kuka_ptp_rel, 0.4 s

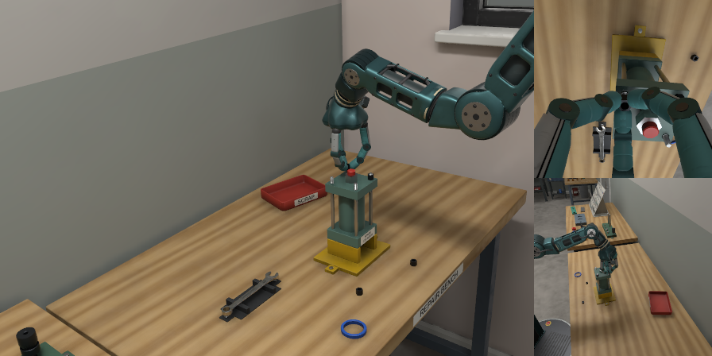R joints -28 24 84 -16 -71 -156, 529 208 216, 0 0 -100, -100 -8 0, 7, tips 0 -11 152, 12 7 152, -10 6 151. Torso joints 845. Base. Camera -562 748 729, 87 -28 -41, -33 -94 -7

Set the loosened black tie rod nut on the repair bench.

PTP_REL {A1 1.29, A2 -0.97, A3 8.29, A4 3.27, A5 -6.42, A6 -5.45}
GRIP(0.0)
